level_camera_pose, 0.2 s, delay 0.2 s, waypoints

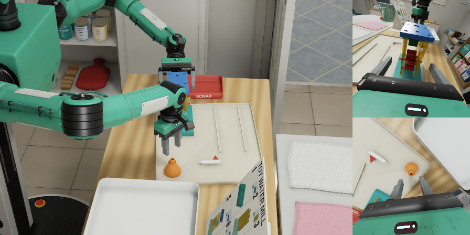R -25 1227 1442, 0 100 0, -67 0 -74, 45. L -7 1223 1785, 2 26 -96, -100 0 -2, 106. Base. Camera 2187, -1 61 79, 100 1 0
R494807610500600500433500426045 L498806696502526404400500498106 B500500500

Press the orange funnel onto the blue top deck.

R494808610500600500433500425045 L498806696503526404400499497106 B501499500
